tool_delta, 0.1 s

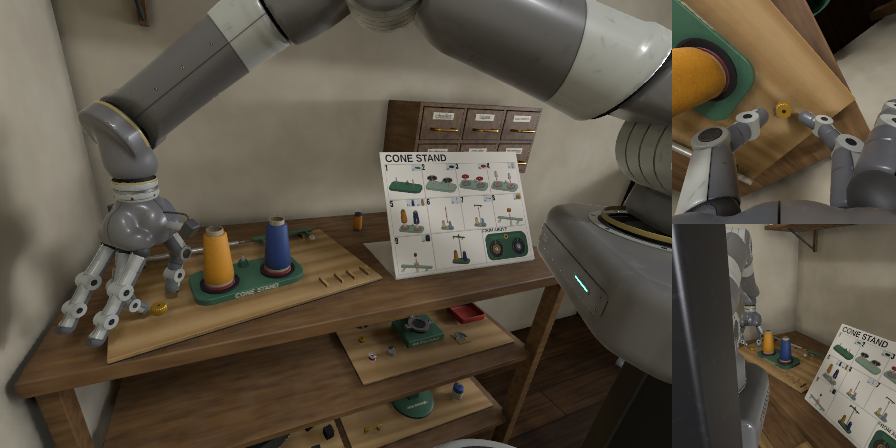R -298 338 472, 0 100 0, -34 0 -94, 41, tips 0 -33 176, 30 124 157, 0 31 179, -30 124 158. Base. Camera 1170, 2 38 93, 100 -5 0

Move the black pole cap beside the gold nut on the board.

R499488450500500505499t500502500i500500500m500498500r500501499 B500500500
